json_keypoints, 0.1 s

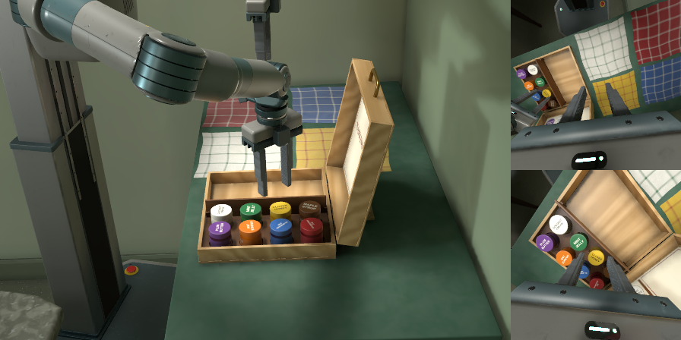R 528 -183 922, 0 0 -100, 67 75 0, 55. L 449 89 1107, 0 -1 -100, -5 100 -1, 47. Base. Camera 829 -1424 1751, -23 82 -52, 97 23 -5
{"right": {"points": [528.2, -183.4, 1041.9, 503.1, -210.8, 921.9, 552.7, -155.3, 921.9]}, "left": {"points": [449.0, 90.0, 1227.4, 447.7, 122.7, 1107.2, 450.7, 56.0, 1107.5]}, "base": [0.0, 0.0, 0.000]}

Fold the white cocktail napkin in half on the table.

{"right": {"points": [527.7, -186.4, 1042.2, 502.7, -213.4, 922.0, 552.4, -157.9, 922.3]}, "left": {"points": [448.4, 86.8, 1228.3, 447.1, 119.7, 1108.2, 450.1, 53.0, 1108.4]}, "base": [2.3, 12.3, 0.000]}
